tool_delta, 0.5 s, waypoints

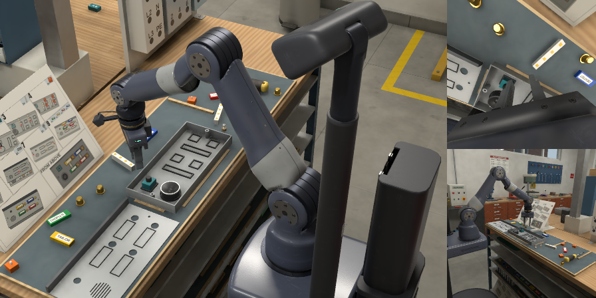R -248 1214 1413, 0 100 0, -33 1 94, 34. Base. Camera 1293, -1 64 77, 100 2 0

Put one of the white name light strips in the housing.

R519552507500500598500 B500500500
